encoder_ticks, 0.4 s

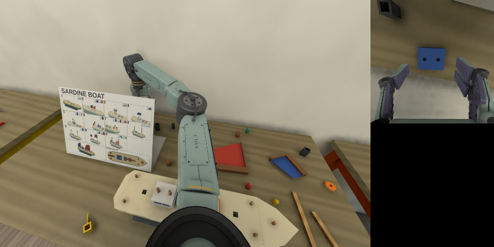R joints -6 96 -82 55 -90 100 -130, 780 367 872, 0 0 -100, -20 98 0, 86. Torso joints 600. Base. Head 12 44. Camera 236 17 1333, 70 15 -70, 21 -98 0
1979,3135,1113,2668,1028,3180,563,86,600,0,0,2048,2186,2550

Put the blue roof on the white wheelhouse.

1982,3131,1111,2675,1025,3174,568,86,600,0,0,2048,2186,2550
